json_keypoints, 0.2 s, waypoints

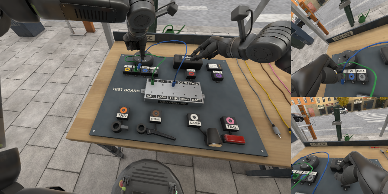R 573 -132 129, 12 66 -74, 99 -17 0, 2, tips 15 34 125, 16 59 126, 6 44 74, -10 40 66, -21 39 59. L 569 86 121, -3 -9 -100, -88 -48 7, 0, tips 16 -40 126, 18 -51 125, 6 -45 63, -10 -43 56, -22 -42 51. Base. Camera 149 9 419, 57 9 -82, 12 -99 -2
{"right": {"points": [559.1, -210.9, 218.5, 562.2, -129.9, 129.3, 583.9, -133.7, 129.3], "thumb": [15.3, 34.1, 124.6], "index": [16.1, 58.8, 125.6], "middle": [6.2, 43.5, 74.2], "ring": [-9.9, 40.0, 65.9], "little": [-21.2, 38.9, 59.3]}, "left": {"points": [572.6, 96.6, 240.5, 560.6, 81.3, 121.6, 578.1, 90.9, 120.3], "thumb": [16.4, -39.9, 125.9], "index": [18.3, -50.7, 125.4], "middle": [6.1, -44.9, 62.7], "ring": [-10.1, -43.4, 55.6], "little": [-21.8, -41.5, 50.6]}, "base": [0.0, 0.0, 0.000]}

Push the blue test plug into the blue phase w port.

{"right": {"points": [560.3, -210.2, 219.5, 562.0, -130.1, 129.5, 583.8, -133.7, 129.4], "thumb": [15.4, 33.8, 124.7], "index": [16.0, 59.1, 125.7], "middle": [6.0, 43.5, 74.6], "ring": [-10.2, 40.1, 66.5], "little": [-20.9, 38.9, 59.3]}, "left": {"points": [558.3, 122.5, 256.0, 555.1, 82.0, 142.7, 574.3, 87.5, 141.9], "thumb": [16.0, -57.2, 120.0], "index": [19.4, -36.4, 119.4], "middle": [6.1, -44.9, 62.6], "ring": [-10.2, -43.7, 55.3], "little": [-21.1, -41.1, 50.8]}, "base": [0.6, -0.5, 0.000]}
